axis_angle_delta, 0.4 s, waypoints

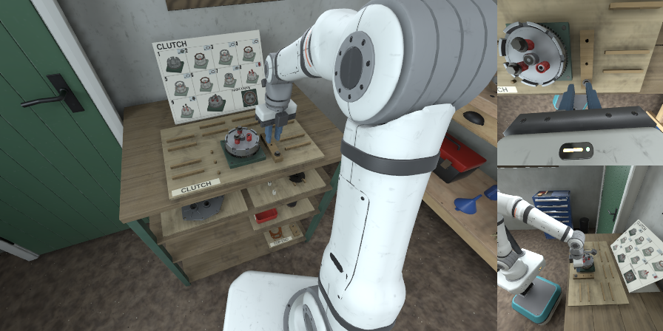R 532 130 101, 0 1 -100, 48 -88 -1, 21. Camera 1 157 569, 65 6 -76, 10 -100 0

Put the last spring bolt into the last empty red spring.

position: -0.8 -2.1 -3.1; rotation: 0.00 0.00 1.00 25.6
